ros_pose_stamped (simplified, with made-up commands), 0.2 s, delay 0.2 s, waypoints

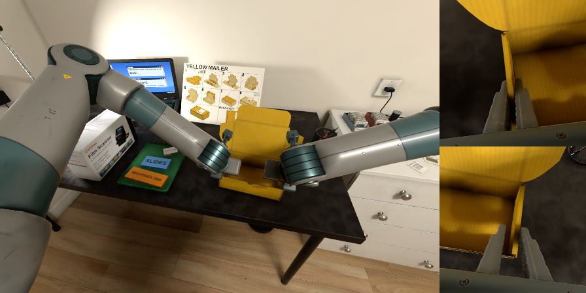R 575 -99 76, 56 -4 -83, -5 -100 2, 24. L 618 102 27, 57 -1 -82, -6 -100 -3, 8. Base. Head 12 40. Camera 139 17 559, 75 16 -64, 21 -98 0
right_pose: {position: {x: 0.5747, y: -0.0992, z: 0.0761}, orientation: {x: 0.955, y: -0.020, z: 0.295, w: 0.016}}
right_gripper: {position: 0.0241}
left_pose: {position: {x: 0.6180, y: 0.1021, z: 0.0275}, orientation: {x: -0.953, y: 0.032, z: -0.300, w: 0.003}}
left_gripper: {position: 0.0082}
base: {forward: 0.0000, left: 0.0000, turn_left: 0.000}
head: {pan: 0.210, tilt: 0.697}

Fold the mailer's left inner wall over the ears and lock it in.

right_pose: {position: {x: 0.6289, y: -0.0044, z: 0.1155}, orientation: {x: 0.985, y: -0.025, z: 0.168, w: -0.029}}
right_gripper: {position: 0.0001}
left_pose: {position: {x: 0.6186, y: 0.1021, z: 0.0266}, orientation: {x: -0.953, y: 0.030, z: -0.303, w: 0.003}}
left_gripper: {position: 0.0049}
base: {forward: 0.0000, left: -0.0003, turn_left: -0.001}
head: {pan: 0.208, tilt: 0.697}
